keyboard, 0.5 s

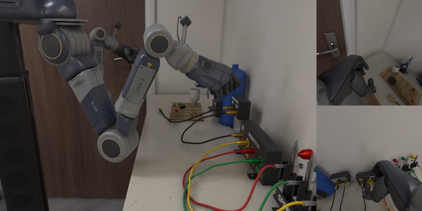R 173 158 671, 33 71 62, 88 0 -47, 16, tips 17 25 106, 17 69 107, 6 43 74, -10 40 66, -21 40 59. L -98 158 1256, 64 71 -29, -41 0 -91, 17, tips 17 -24 106, 17 -69 108, 7 -43 74, -10 -40 67, -21 -39 60. Base. Camera 1179, 0 29 96, 100 0 0

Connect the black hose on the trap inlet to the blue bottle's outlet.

R> s1 L> s1 B 7 42 5.3
